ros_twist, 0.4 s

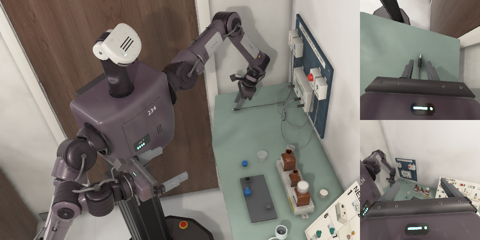R 365 -99 558, 18 97 -16, 98 -18 3, 110. L -1 609 43, -29 -32 -90, -75 66 0, 33. Base. Camera 964 -503 1407, -57 44 -70, 71 69 -14

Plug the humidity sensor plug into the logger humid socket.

right_twist: {linear: {x: 0.001, y: 0.001, z: 0.000}, angular: {x: 0.00, y: 0.00, z: 0.00}}
right_gripper: {position: 0.110}
left_twist: {linear: {x: -0.002, y: 0.000, z: -0.065}, angular: {x: -0.02, y: 0.01, z: 0.00}}
left_gripper: {position: 0.033}
cmd_vel: {linear: {x: 0.000, y: 0.000}, angular: {z: 0.000}}
